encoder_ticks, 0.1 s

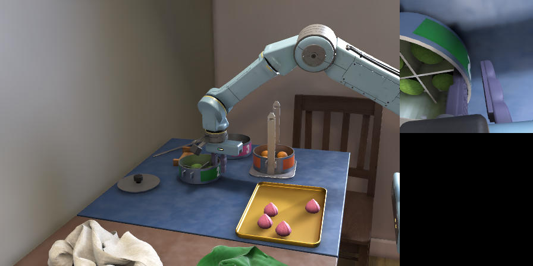R joints -12 54 -17 76 1 61 74, 682 35 44, 0 0 -100, -99 16 0, 15. Torso joints 465. Camera 290 1202 566, 34 -89 -32, -94 -34 -4
1907,2662,1858,2917,2059,2739,2891,15,465

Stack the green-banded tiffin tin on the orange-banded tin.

1908,2662,1858,2917,2059,2739,2891,0,465
